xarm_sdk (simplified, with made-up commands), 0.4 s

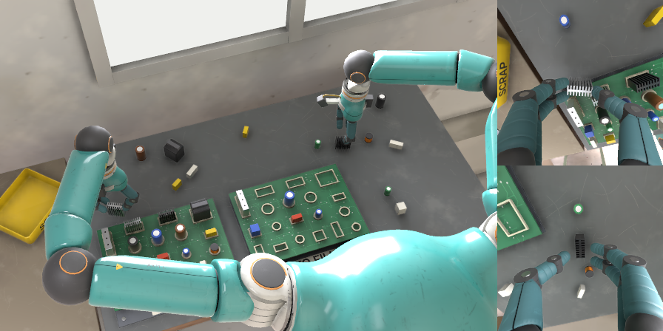R 542 -85 64, 1 0 -100, 99 -17 1, 30, tips 0 -24 146, 12 23 147, -12 23 147. L 435 496 77, 0 0 -100, -31 -95 0, 32, tips 0 25 145, 12 -24 146, -12 -24 146. Base. Camera -328 350 1289, 55 -12 -83, -20 -98 1
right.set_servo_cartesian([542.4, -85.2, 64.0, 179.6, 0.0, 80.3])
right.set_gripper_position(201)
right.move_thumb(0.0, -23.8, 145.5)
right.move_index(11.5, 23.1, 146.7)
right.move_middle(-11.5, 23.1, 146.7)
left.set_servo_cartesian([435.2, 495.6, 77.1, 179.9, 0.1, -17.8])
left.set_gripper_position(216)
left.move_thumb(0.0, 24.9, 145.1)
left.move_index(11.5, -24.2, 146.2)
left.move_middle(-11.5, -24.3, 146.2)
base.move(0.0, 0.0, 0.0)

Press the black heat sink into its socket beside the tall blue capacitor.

right.set_servo_cartesian([542.4, -85.2, 63.9, 179.6, -0.1, 80.3])
right.set_gripper_position(200)
right.move_thumb(0.0, -23.4, 145.4)
right.move_index(11.5, 22.7, 146.0)
right.move_middle(-11.5, 22.7, 146.8)
left.set_servo_cartesian([434.9, 411.5, 110.7, 180.1, 0.0, -12.3])
left.set_gripper_position(119)
left.move_thumb(0.0, 20.0, 144.1)
left.move_index(11.5, -20.2, 145.2)
left.move_middle(-11.5, -19.3, 145.2)
